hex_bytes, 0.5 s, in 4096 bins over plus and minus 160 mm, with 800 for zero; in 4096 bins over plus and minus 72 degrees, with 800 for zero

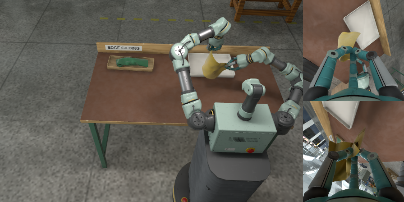R 511 1134 1255, -64 69 34, -18 29 -94, 1, tips 0 -9 148, 4 6 146, -6 7 149. L 388 1000 1273, 2 92 39, 4 -39 92, 0, tips 0 4 146, 9 -6 147, -6 -5 146. Base. Camera 1360, 0 77 64, 100 -1 0

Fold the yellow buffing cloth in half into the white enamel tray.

8DB70578185D9E576DE308008008008008008008008008008E4767A607BC80B804EC1800800800800800800800800800800800800
